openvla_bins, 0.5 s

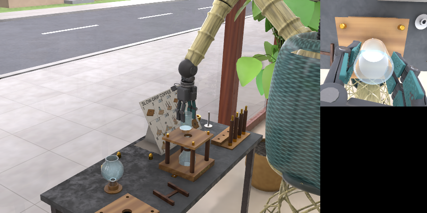R 123 45 1698, -1 93 36, 78 -22 59, 55. Base. Camera 919, 1 -93 -36

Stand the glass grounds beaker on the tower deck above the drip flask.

137 139 120 128 128 128 107 128 128 128
